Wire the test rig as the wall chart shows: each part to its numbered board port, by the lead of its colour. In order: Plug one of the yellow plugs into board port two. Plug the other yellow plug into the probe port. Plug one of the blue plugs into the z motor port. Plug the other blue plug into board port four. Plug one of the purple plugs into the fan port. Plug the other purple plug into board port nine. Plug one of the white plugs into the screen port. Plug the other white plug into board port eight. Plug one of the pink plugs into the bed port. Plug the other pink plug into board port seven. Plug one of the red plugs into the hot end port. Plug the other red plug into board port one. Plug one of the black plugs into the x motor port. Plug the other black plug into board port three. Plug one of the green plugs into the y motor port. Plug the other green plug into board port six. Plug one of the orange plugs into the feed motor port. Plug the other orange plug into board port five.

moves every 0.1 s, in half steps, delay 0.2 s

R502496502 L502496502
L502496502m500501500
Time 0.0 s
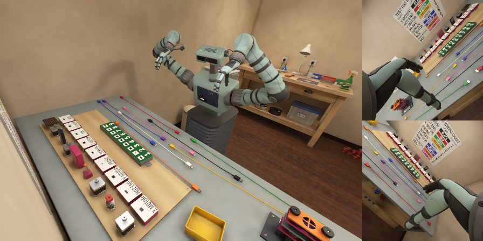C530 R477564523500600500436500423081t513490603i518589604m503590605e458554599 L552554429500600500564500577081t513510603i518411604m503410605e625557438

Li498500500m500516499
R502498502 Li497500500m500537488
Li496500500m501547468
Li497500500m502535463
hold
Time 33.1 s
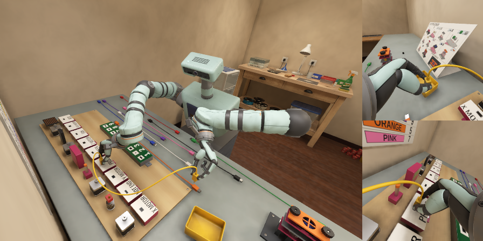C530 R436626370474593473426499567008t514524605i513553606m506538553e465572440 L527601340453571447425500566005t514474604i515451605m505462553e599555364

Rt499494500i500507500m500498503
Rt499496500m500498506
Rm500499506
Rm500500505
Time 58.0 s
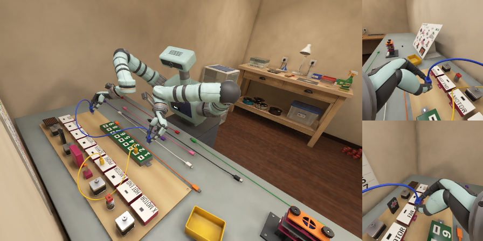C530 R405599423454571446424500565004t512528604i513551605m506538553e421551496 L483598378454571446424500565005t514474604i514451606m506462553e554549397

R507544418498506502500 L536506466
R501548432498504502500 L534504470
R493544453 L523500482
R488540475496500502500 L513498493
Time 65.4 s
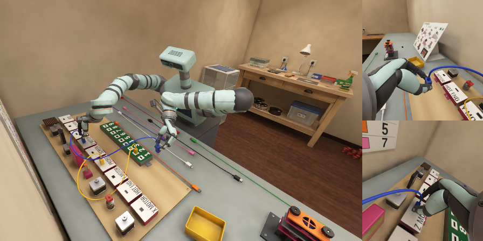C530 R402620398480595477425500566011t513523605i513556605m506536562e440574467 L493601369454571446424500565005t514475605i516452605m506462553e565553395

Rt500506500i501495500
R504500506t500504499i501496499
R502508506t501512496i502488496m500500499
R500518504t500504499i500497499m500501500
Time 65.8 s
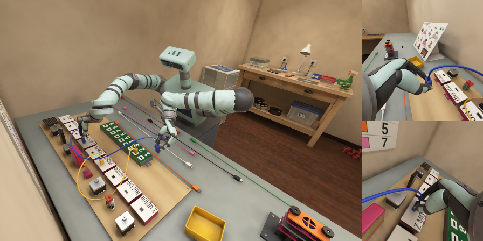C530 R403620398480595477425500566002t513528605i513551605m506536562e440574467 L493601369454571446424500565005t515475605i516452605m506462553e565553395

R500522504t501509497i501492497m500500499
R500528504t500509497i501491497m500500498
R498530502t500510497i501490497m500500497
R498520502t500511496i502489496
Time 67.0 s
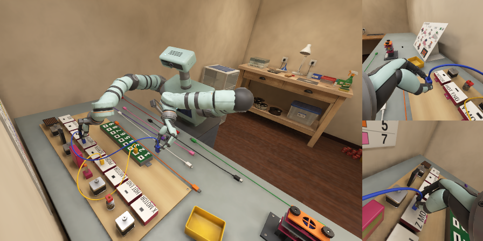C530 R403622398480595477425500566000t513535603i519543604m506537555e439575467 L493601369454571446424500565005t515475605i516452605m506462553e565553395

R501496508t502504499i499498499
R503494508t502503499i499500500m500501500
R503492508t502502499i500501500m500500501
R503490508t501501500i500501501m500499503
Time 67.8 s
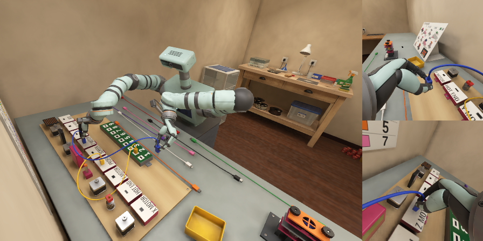C530 R402621398480595477425500566000t513534604i514546605m506537556e440574467 L493600369454571446424500565005t515475605i516452605m506462553e565553395

Rt499500500i499500500m500500502
Rt500502500i500498500
Rt500503500m499500500 Lt501483494i500514494
Rt500502500m500500499
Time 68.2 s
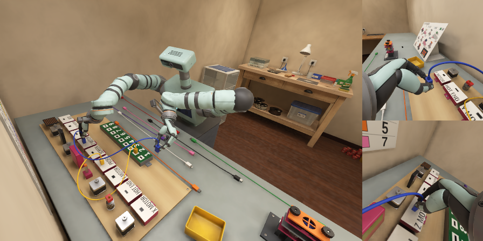C530 R403620398480595477425500566000t513533604i514547605m506536559e440574467 L493601369454571446424500565006t518475605i516452605m506462553e565553395

R502498506t500498500i500502500m499500500
Rt500490500i499509500m500500502 Lt500484495
Rt500485500i499513500m500499503
Ri499512500m500500502
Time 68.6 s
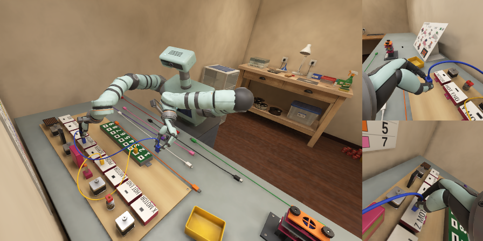C530 R403621398480595477425500566000t513531604i514549605m505536559e440574467 L493601369454571446424500565005t518474605i516452605m506462553e565553395

Rt499492500m500500502
hold
hold
hold
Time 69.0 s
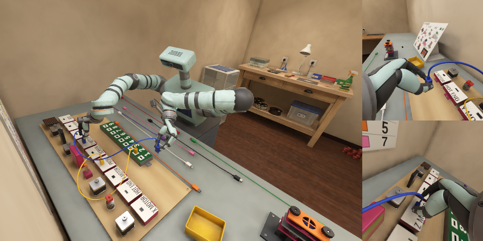C530 R403620398480595477425500566017t513519604i513560605m505536562e440574467 L493601369454571446424500565005t517475605i516452605m506462553e565553395

R503494508
R507488513 L500496504
R516472523 L493498510
R524460536500498500500 L485500521
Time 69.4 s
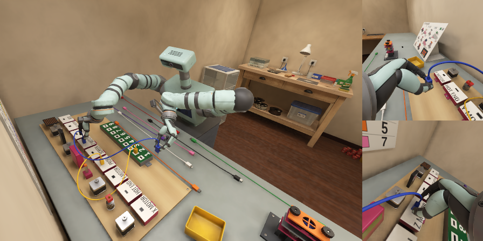C530 R403620399480595477424500566018t512518604i513561605m505536562e439572468 L493601369454571446424500565005t517475605i516452605m506462553e565553395

R514454553508490501500 L463504546500502498500
R497456568516480503500e462448554 L437510570
R476464583524468506500 L422514583500502498500e388482527
R464468594532460506500 L418516589500504496500t499485495e383484538
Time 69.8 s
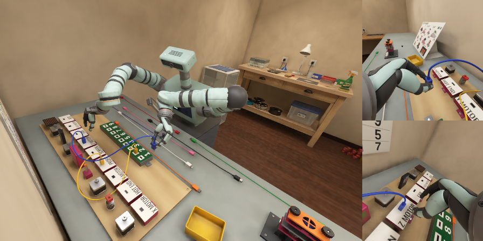C530 R406611409480596481419495559018t512518604i513561605m505536562e433559478 L485602378454571447425501566005t517475605i516452605m506462553e553551396

R459468600536456506500 L418516591500504496500
R459468600536454506500 L420516591502504498500
R457470599536454506500 L424518585502504498500
R457468597536454506500e465480600 L429522571502504498500
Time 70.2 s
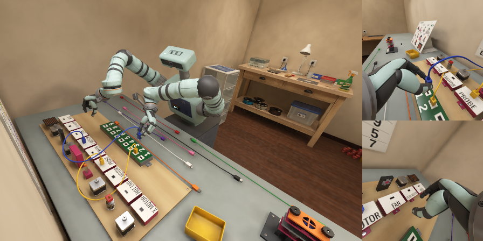C530 R397604430478597497406479526018t512518604i513561605m505536562e423547498 L466607397455573448426503567005t516475605i516452605m506462553e527548406

R459468598536454506500e463496604 L445534540e436526534
R462470596534456508500e461510608 L463542510500502500500
R466472590532458508500e461526608 L480532495
R469474580530462506500e465538598 L493520491
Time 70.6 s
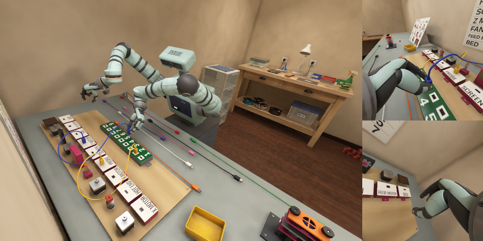C530 R387598452470594513405472485018t512518604i513561605m505536562e415545523 L453615406456574449427503568005t515475605i516452605m506462553e512553414

R478480557522474505500e480530565 L498510494
R490486529512486503500
R499492510 L504498498
R504496502502500500500 L504498498
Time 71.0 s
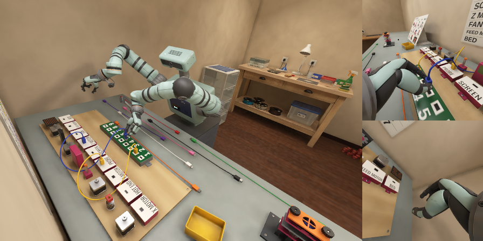C530 R381594465463591520412472461018t512518604i513561605m505536562e410550540 L451618405455573449427503568005t515475605i516452605m506462553e511556413

hold
hold
hold
hold
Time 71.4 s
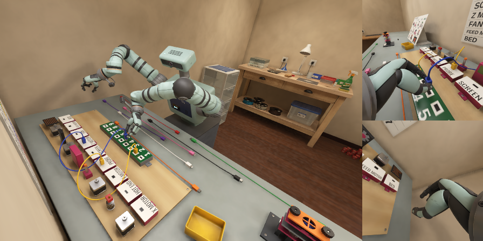C530 R381594466463590521412473461018t512518604i513561605m505536562e410550541 L451618405455573449427503568005t515475605i516452605m506462553e511556413

hold
R504496496 L504498498
R504494496
L504496498t502484495i500514494
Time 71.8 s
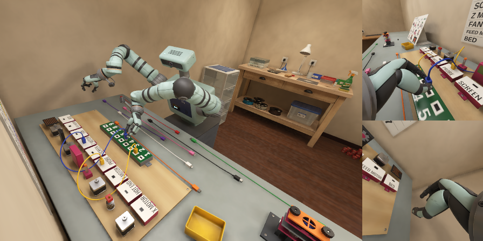C530 R381594465463590521412473461018t512518604i513561605m505536562e410550540 L451618405455573449427503568005t515475605i516452605m506462553e511556413

R504496500
hold
hold
hold
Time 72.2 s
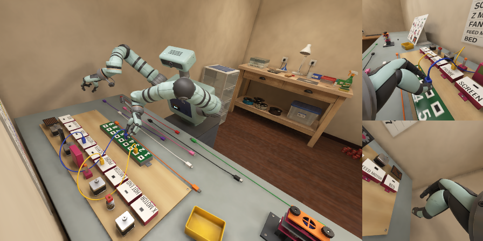C530 R381594465463590521412473461018t512518604i513561605m505536562e410550540 L451618405455573449427503568005t516475605i514452605m506462553e511556413

hold
L502502500496502500500
L502508500494502500500t499484495i502514495
L500512498492502499500
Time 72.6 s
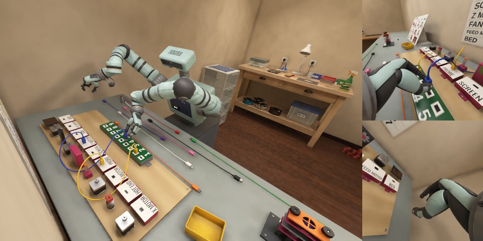C530 R381594465463590521412473461018t512518604i513561605m505536562e410550540 L451618405455573448428504569005t516475605i514452605m506462553e511556413

L500514498492502499500e487504511
L500514500e489504509
L502510500e492506505
L504508500502496502500
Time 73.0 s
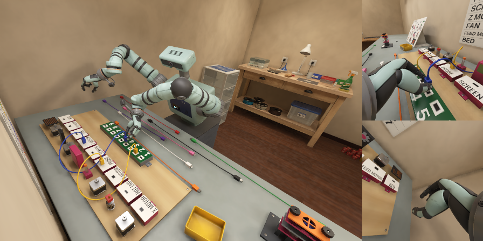C530 R381594465463590521412473461018t512518604i513561605m505536562e410550540 L451622404455571446429508570005t515474605i513451606m506462553e508557415

L504506500504494504500
L502506498504496504500
L502504498502496502500
hold
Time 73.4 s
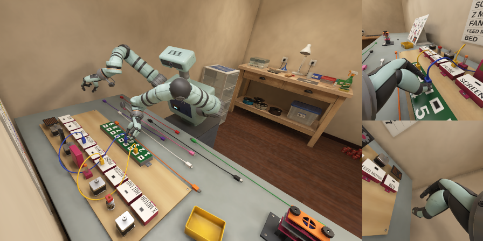C530 R381594465463590521412473461018t512518604i513561605m505536562e410550540 L451624404455571446426505568005t515474605i513451606m506462553e508558415

L500502500t499486495i503516494
hold
hold
hold
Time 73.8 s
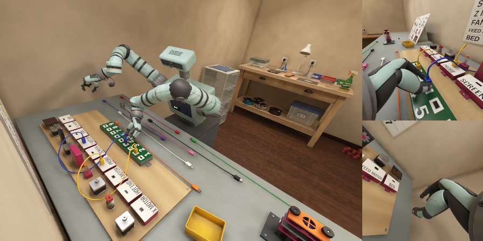C530 R381594465463590521412473461018t512518604i513561605m505536562e410550540 L451624404455571445426505567005t516474604i514451606m506462553e507558415

L502498498513498491500t499482494i503519492
L500496498523498482500t500472487i505529484
L500496498528498478500t501467484i507533480
L500498498528498478500t502467483i508533479
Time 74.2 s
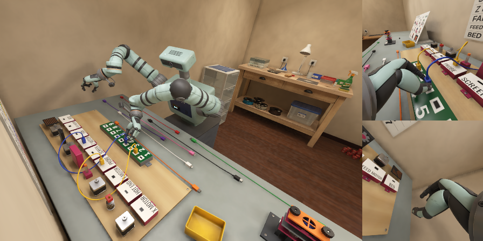C530 R381594465463590521412473461018t512518604i513561605m505536562e410550540 L451624404461578451425504566004t515473604i513451605m506462553e508558414

L500500498528498478500
L500502498525498480500
L500512498517498487500
L500522498
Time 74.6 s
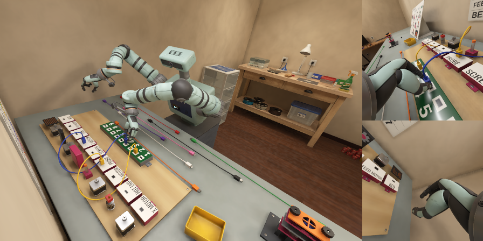C530 R381594465463590521412473461018t512518604i513561605m505536562e410550540 L451624404475591467424502565003t515472604i513451605m506462553e509558414

L502530500
L502528500
L502522498
L502520498
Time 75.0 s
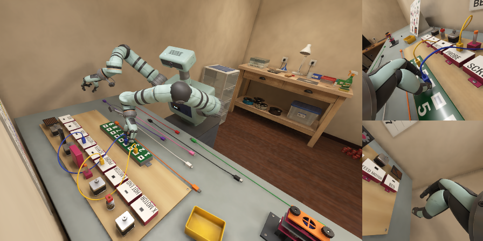C530 R381594465463590521412473461018t512518604i513561605m505536562e410550540 L451627404476592469424502565003t516472604i513451605m506462553e508561413

L502510498
L502502498
hold
hold
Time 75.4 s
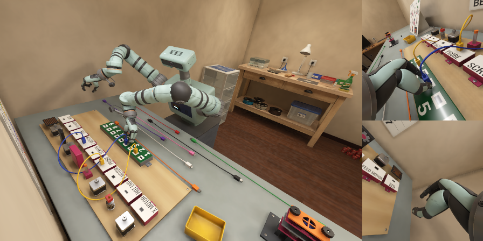C530 R381594465463590521412473461018t512518604i513561605m505536562e410550539 L451627404476592470424502565003t516473604i513451605m506462553e508560413

L502500500t501474489i505526487
L502498500t500491497i502510497
Lt500501500i500499500
L502496498t500501500
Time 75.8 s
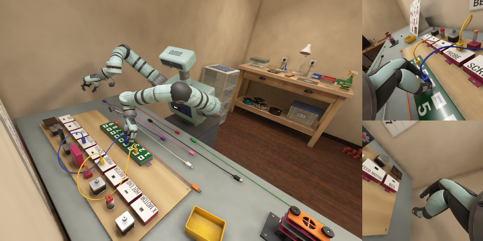C530 R381594465463590521412473461018t512518604i513561605m505536562e410550540 L451627404477593470424502565004t516473604i513450606m506462553e508560413

L500484498504500498500t500501500i499499500
L498470496508500497500t500502500i500498500
L496462496508500497500t500504499i500495499m500500501
L496466498508502497500t499504500i500495499m500499503
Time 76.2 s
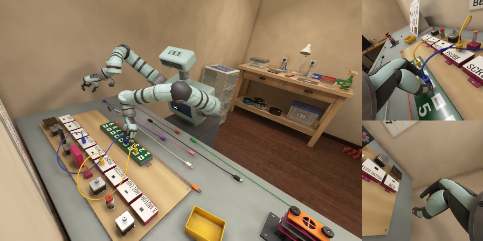C530 R381594465463590521412473461018t512518604i513561605m505536562e410550540 L450624403478594473424501565008t516476604i513448606m506462553e508559414

L498478498t498502500m500501506
Li500499500m500501503
Lt498499500m500502504
Lm500500504
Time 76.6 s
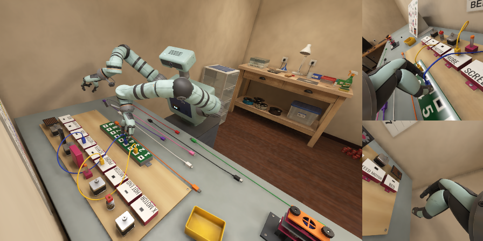C530 R381594465463590521412473461018t512518604i513561605m505536562e410550540 L449620403479595477425500566013t514479604i513443605m506463558e509556415

hold
Lm500500502
Lt500496500i500504500m499500501
L504498500
Lt500496500i500504500m500500501
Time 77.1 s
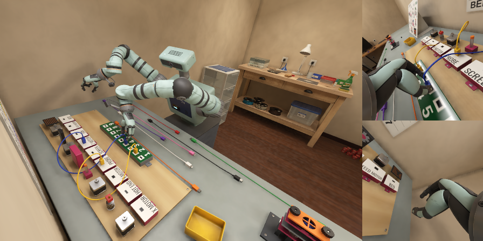C530 R381594465463590521412473461018t512518604i513561605m505536562e410550540 L449620403479595477425500566011t513477604i513444605m506464562e509556414

L504498502t500497500i500504500
Lt500497500i500504500
Lt500497500
Li500503499
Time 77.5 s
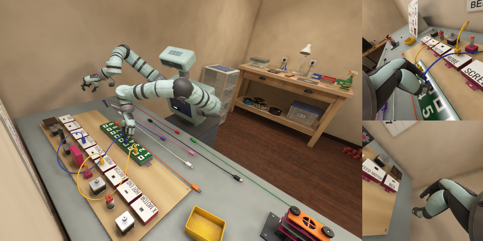C530 R381594465463590521412473461018t512518604i513561605m505536562e410550540 L449620403479595477425500566004t513473604i513449605m505464562e509556414

Lt501490497i502511496m500500498
Lt502481492i504519491m500500497
Lt502477489i504522489
Lm500500497
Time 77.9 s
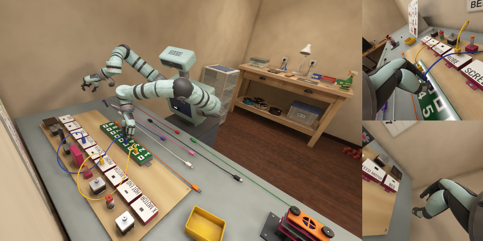C530 R381594465463590521412473461018t512518604i513561605m505536562e410550540 L449620403479595477425500566000t513469604i514454604m506463561e509556414

hold
Lt502479491i504520490m500500497
L504498500t501482492i503518491
L504504500t501485494i503515493m500500497
L502514500t501488495i502512495
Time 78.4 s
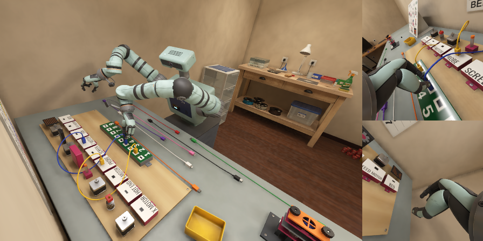C530 R381594465463590521412473461018t512518604i513561605m505536562e410550540 L449620403479595477425500566000t514468603i514455604m506463557e509556414

L502524500t501490497i502510497m500500498
L502532498t500491497i501508497m500500498
L500534496t500490497i501509497
Lt500491497i501508497m500499498
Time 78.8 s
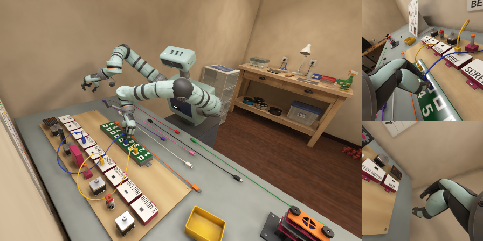C530 R381594466463590521412473461018t512518604i513561605m505536562e410550540 L450622404479595476425500566000t514469604i514455604m506463554e509558414

L498520498t501488496i502509497
L498508500t501487495i502510496
L498504500t501486495i502511496
L500504500
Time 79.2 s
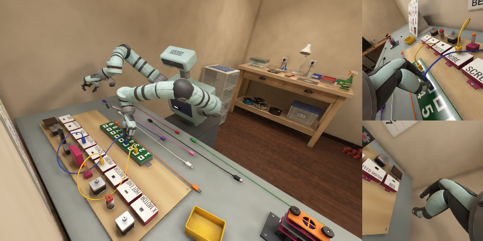C530 R381594465463590521412473461018t512518604i513561605m505536562e410550539 L450622404479595476425500566000t514469604i515455604m506462553e509558414

hold
Lt500488496
L500504500t500489496i500510496
L500502500t500492497i500507497
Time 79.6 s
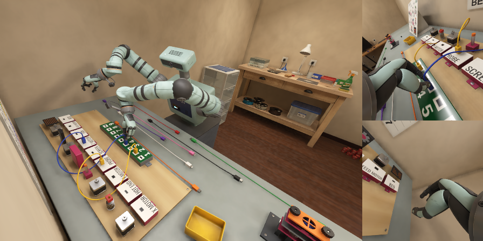C530 R381594465463590521412473461018t512518604i513561605m505536562e410550540 L450622404479595476425500566000t513468604i514455604m506462552e509558414

L500498500t500494498i500506498
L502496500i501505498
L502492500t501495499
L502490500t501496499i501505499m500500501
L502490500
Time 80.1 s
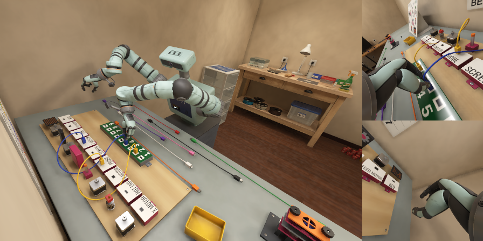C530 R381594465463590521412473461018t512518604i513561605m505536562e410550540 L449621403479595477425500566000t513468604i514454605m506462552e509557414

L504490500i501505499
Lt500498500i500503499m500500502
L502496502m500501503
Lm500501503
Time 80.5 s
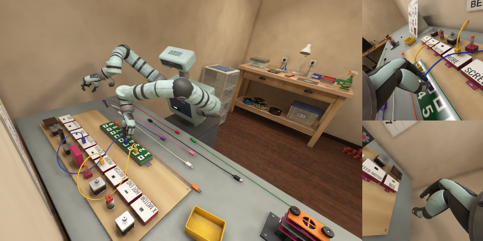C530 R381594465463590521412473461018t512518604i513561605m505536562e410550540 L449620403479595477425500566000t513468604i514454605m506462554e509556414

Li500502500m500501503
Lt501500500i500501500
Lt501506500i500495500m500500502
L504498500t500511501i499489500m500500502
Lt500512500i499487500
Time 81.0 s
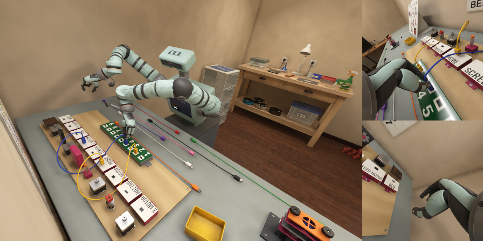C530 R381594465463590521412473461018t512518604i513561605m505536562e410550540 L449620403479595477425500566000t512468604i513453606m506464558e509556415

Lt500509500m500500502
hold
Lm499500502
hold
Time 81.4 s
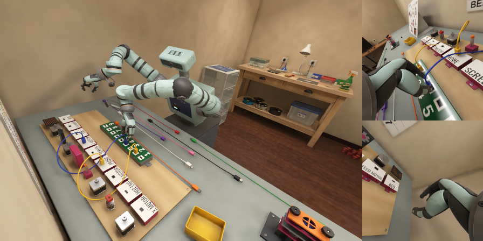C530 R381594465463590521412473461018t512518604i513561605m505536562e410550540 L449620404479595477425500566016t513480604i513440606m506464560e509556415

Lm500500502
hold
L504496500
L506494502
L511484511
L521470521e508488501
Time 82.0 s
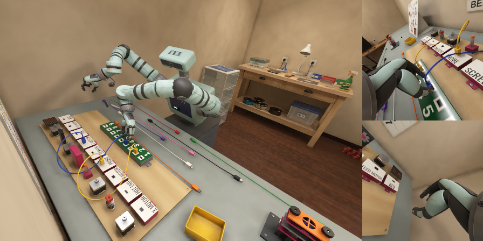C530 R381594465463590521412473461018t512518604i513561605m505536562e410550540 L450620404479595477425500566018t513482604i513439606m506464562e509556415

L531460522500502496500
L535460514501508492500
L536464496501518484500
L538472474502530474500
